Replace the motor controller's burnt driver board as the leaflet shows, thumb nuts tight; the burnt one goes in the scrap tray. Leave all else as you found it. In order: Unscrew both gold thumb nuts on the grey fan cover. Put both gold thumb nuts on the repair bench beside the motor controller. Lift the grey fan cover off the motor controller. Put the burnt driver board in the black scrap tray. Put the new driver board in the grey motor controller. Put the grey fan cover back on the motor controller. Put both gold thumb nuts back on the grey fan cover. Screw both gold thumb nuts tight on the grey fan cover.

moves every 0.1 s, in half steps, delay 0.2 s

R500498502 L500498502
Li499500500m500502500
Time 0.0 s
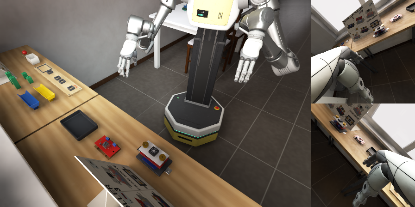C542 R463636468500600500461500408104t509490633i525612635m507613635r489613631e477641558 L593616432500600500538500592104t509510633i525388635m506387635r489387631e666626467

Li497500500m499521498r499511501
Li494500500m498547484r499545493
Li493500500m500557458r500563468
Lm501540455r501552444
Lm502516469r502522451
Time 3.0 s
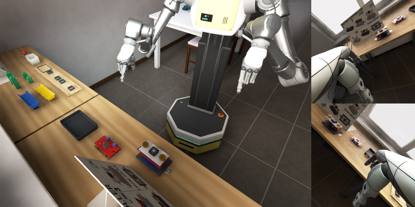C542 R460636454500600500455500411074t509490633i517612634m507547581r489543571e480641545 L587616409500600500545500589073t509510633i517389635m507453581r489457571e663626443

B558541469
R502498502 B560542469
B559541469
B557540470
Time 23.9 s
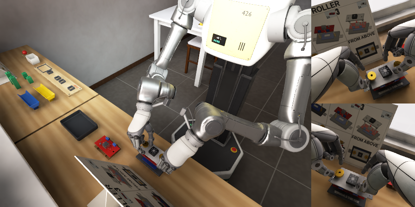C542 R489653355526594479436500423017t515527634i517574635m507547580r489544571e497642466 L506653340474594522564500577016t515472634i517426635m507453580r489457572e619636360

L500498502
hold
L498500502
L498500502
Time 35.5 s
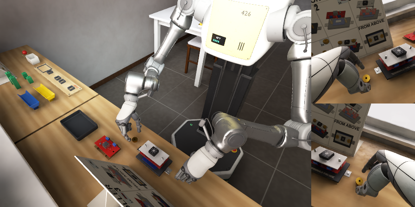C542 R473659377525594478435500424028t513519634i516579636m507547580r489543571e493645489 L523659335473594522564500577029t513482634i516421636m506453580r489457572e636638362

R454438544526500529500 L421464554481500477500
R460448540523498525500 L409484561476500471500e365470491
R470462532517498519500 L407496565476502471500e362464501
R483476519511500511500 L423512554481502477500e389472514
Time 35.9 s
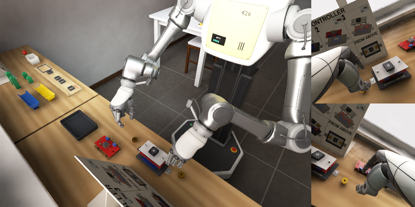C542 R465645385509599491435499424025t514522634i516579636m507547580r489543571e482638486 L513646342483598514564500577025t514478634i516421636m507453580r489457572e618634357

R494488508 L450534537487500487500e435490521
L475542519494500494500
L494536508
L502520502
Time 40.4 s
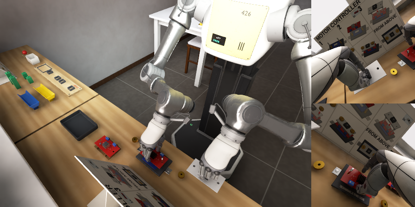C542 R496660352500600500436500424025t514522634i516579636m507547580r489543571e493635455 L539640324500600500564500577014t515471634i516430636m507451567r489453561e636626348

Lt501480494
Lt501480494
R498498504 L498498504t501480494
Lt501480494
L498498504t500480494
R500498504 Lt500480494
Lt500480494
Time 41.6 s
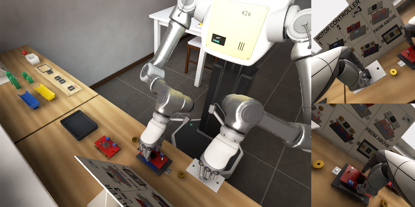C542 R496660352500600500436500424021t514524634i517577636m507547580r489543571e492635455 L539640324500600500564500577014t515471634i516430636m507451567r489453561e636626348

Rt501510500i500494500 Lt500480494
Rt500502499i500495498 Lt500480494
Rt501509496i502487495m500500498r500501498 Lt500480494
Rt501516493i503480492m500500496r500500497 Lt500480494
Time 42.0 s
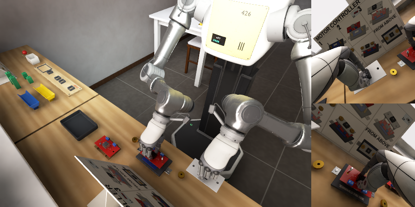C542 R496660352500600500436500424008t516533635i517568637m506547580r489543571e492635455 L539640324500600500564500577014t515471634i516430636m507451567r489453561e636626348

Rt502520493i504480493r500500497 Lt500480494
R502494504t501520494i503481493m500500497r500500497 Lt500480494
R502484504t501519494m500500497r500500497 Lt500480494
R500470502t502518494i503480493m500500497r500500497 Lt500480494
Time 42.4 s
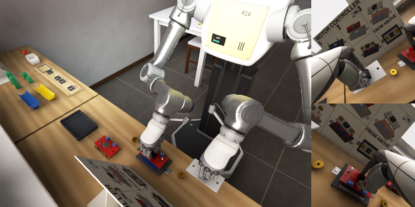C542 R496660352500600500436500424007t516533634i517566635m507547577r489543569e492635455 L539640324500600500564500577014t515471634i516430636m507451567r489453561e636626348

R500458502t501518494m500500497r500500497 Lt500480494
R498450504t501519494m500500497r500501497 Lt500480494
R490444507t501518494m500500497r500501497 Lt500480494
R477444513t502518494m500500497r500501497 Lt499480494
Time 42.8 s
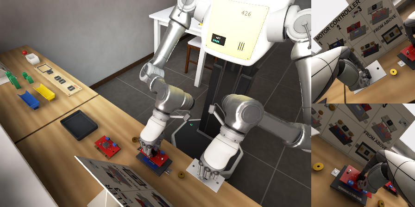C542 R496655352500600500436500424007t516534634i517566636m507548573r489544565e492634454 L539640324500600500564500577014t515471634i516430636m507451567r489453561e636626348

R445464529t502518494m500500497r500501498 Lt499480494
R418486542t502519494m500501498r500501499e450488543 Lt499480494
R402500549t502519494m500501498r500502499 Lt499480494
R398502549t502519494 Lt499480494
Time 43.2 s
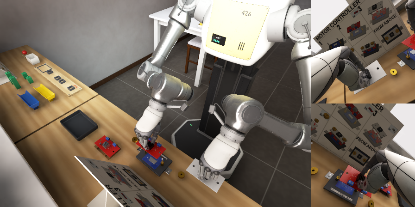C542 R490646355500600499436500424007t516533634i518566636m507548569r489545561e488631454 L539640324500600500564500577014t515471634i516430636m507451567r489453561e636626348

R400502549t502519494 Lt499480494
R401502551t502519494 Lt499480494
R402504549t502519494 Lt499480494
R402502549t502519494e459480556 Lt499480494
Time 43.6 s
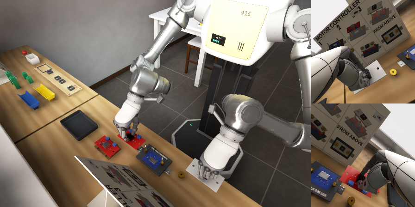C542 R470646365500600500436500423008t516533634i518566636m507549567r489547560e478629466 L538640324500600500564500577014t515471634i516430636m507451567r489453561e636626348

R400502549t502519494 Lt499480494
R400502549t502519494 Lt499480494
R402502549t502519494 Lt499480494
R404502549498498500500t502519494 Lt499480494
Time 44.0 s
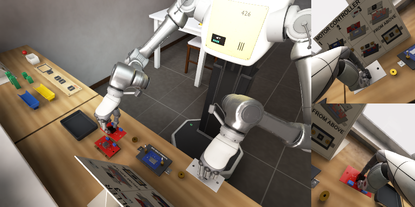C542 R450647374500600500436500423008t516533634i518566636m507549567r489547560e470626478 L539640324500600500564500577014t515471634i516431636m507451567r489453561e636626348

R404502549t502519494 Lt499480494
R402502549t502519494 Lt499480494
R402502549t502519494 Lt499480494
R404506547t502519494 Lt499480494
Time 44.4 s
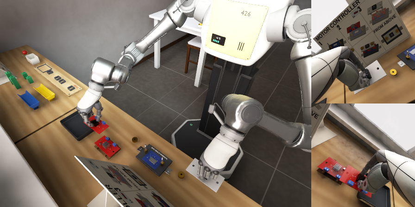C542 R429648384501600499437500423008t516534634i518566636m507549567r489547560e464622488 L538640324500600500564500577014t515471634i516431636m507451567r489453561e636626348

R414522543t502519494 Lt499480494
R430536536t502519494 Lt499480494
R459542522 Lt499480494
R485536511 L502498502t498480494
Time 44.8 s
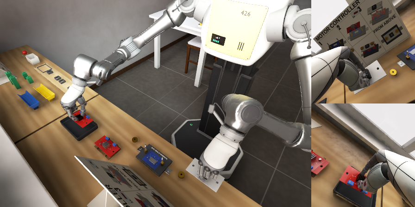C542 R409651394501600499437500423008t516534634i518566636m507549567r489547560e460617493 L538640324500600500564500577014t515471634i516431636m507451567r489453561e636626348

R500522504 Lt498480494
Lt498480494
Lt498480494
Lt498480494
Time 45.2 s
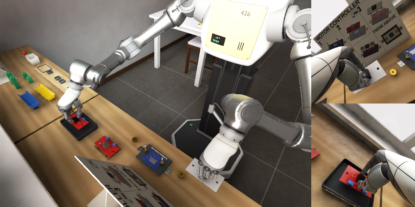C542 R403658397501600499437500423008t516533634i518566636m507549567r489547560e461618494 L538640324500600500564500577014t515471634i516431636m507451567r489453561e636626348

Lt498480494
Lt498480494
R504496498 Lt498480494
R506496498 Lt498480494
Lt498480494
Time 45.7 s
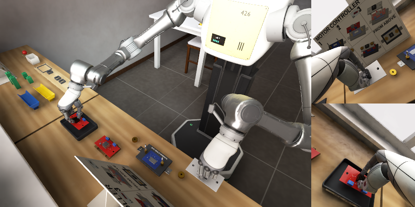C542 R404658397501600499436500423008t516534634i518566636m507549567r489547560e461618494 L538640324500600500564500577014t515471634i516431636m507451567r489453561e636626348

Lt498480494
Lt498480494
Lt498480494
R502502502500502500500 Lt498480494
R502508504502506500500 Lt498480494
R504518504502508500500 Lt498479494
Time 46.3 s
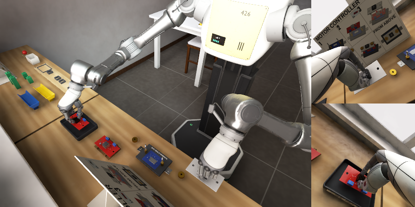C542 R404658396501600499436500423008t516534634i518566636m507549567r489547560e461618494 L538640324500600500564500577014t515471634i516431636m507451567r489453561e636626348

R504528504 Lt498479494
R502532502500502502500 Lt498480494
R502526502 Lt498479494
R504514500 Lt498479494
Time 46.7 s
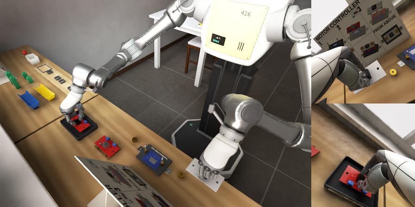C542 R404663397501600500433500425008t516534634i518566636m507549567r489547560e463620493 L538640324500600500564500577014t515471634i516431636m507451567r489453561e636626348

R502504502 Lt498479494
Lt497479494
Lt497479494
Lt497479494
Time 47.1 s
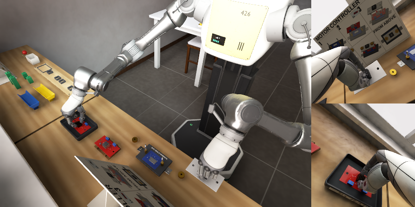C542 R404666397500600500433500426008t516534634i518566636m507549567r489547560e464621493 L538640324500600500564500577014t515471634i516431636m507451567r489453561e636626348

Lt497479494
Rt503514496i502485495 Lt497479494
Rt501505499i500495499 Lt497479494
Rt500499500i500501500 Lt497479494
Lt497479494
Lt497479494
Rt500499500i500501500 Lt497479494
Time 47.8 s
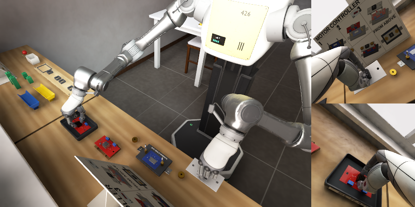C542 R404666397500600500433500426010t515532634i517568636m507549567r489547560e464621493 L538640324500600500564500577014t515471634i516431636m507451567r489453561e636626348

Rt500497500i500503500 Lt497479494
Rt499493500i500508500m500499503r500499503 Lt497479494
Rt498491500i499510500m500499505r500497506 Lt497479494
Rt499494500m500499506r500497507 Lt497479494
Rm500500507r500498507 Lt497479494
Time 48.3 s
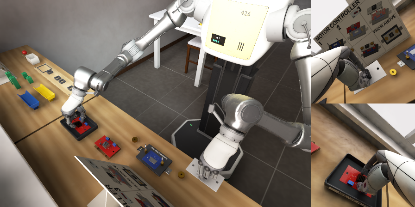C542 R404666397500600500433500426018t515527634i517574636m507548569r489546562e464621493 L538640324500600500564500577014t515471634i516431636m507451567r489453561e636626348

Rm500500507 Lt497479494
R502494500m500500505r500500503 Lt497479494
R502482500 Lt497479494
R504462500m500500502r500500501 Lt497479494
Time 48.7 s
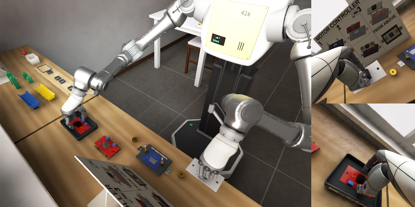C542 R404666397500600500433500426025t514522634i517579636m507547578r489543570e464621493 L538640324500600500564500577014t515471634i516431636m507451567r489453561e636626348

R516436491m500500501 Lt497479494
R533422478e483478487 Lt497479494
R560442457e494490470 Lt497479494
R581472440 Lt497479494
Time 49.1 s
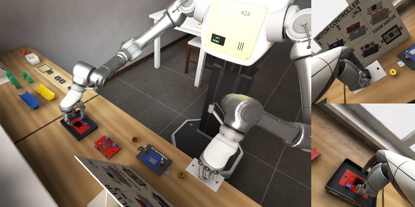C542 R406657396500600500433500426025t514522634i517579636m507547580r489543571e462620493 L538640324500600500564500577014t515471634i516431636m507451567r489453561e636626348

R593492431500498498500 Lt496479494
R592496429500496500500 Lt496479494
R594498429 Lt496479494
R593500431 Lt496479494
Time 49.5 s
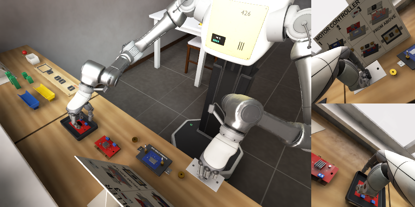C542 R422652383500600499434500425025t514522634i517579636m507547580r489543571e464620487 L538640324500600500564500577014t515471634i516431636m507451567r489453561e636626348

R591504433500498500500 Lt496479494
R581512442 Lt496479494
R554522461500498500500 Lt496479494
R525530483 Lt496479494
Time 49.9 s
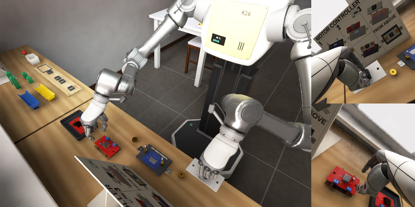C542 R440653369500600500435500424025t514522634i517579636m507547580r489543571e470625475 L538640324500600500564500577014t515471634i516431636m507451567r489453561e636626348

R506524498 Lt496479494
Lt496479494
Lt496479494
Lt496479493i504522492
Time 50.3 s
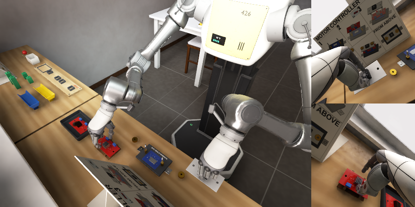C542 R445658365500600500435500424025t514522634i517579636m507547580r489543571e474627470 L538640324500600500564500577014t515471634i516431636m507451567r489453561e636626348

Lt496479493
Lt496479494
R500498504e492494500 Lt496479494i503521493
R498498504e492494500 Lt496479494
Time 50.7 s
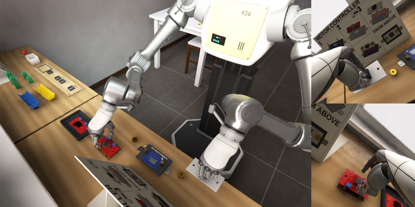C542 R445658365500600500435500424025t514522634i517579636m507547580r489543571e474627470 L539640324500600500564500577014t515471634i517431636m507451567r489453561e636626348

Lt496479494
Lt496479494
Lt496479494
Lt496479494
R502504504 Lt496479494
R502514504 Lt496479494
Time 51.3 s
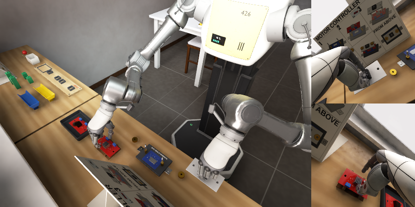C542 R445658365500600500435500424025t514522634i517579636m507547580r489543571e473627471 L539640324500600500564500577014t515471634i516431636m507451567r489453561e636626348

R502522504 Lt496479494
R502524502 Lt496479494
R500520502 Lt496479494
Lt496479494
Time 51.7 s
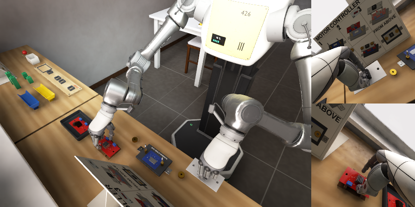C542 R445661366500600500435500424025t514522634i517579636m507547580r489543571e474628471 L539640324500600500564500577014t515471634i516431636m507451567r489453561e636626348

Lt496479494
R502498502 Lt496479494
Lt496479494
Rt501503500i500495499 Lt496479494
Rt501507500i500491499 Lt496479494
Rt502510500i500489500 Lt496479494
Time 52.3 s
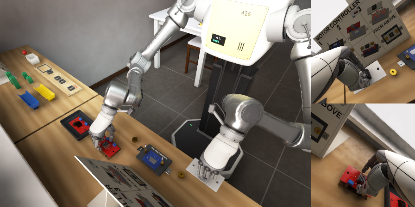C542 R445663366500600500435500424025t514522634i517579636m507547580r489543571e475629472 L539640324500600500564500577014t515471634i516431636m507451567r489453561e636626348

Rt501511500i500489500 Lt496479494
Rt502510500i501490500 Lt496479494
Rt500501500i500498499 Lt496479494
Rt500505498i501492497m500500499r500500499 Lt496479494
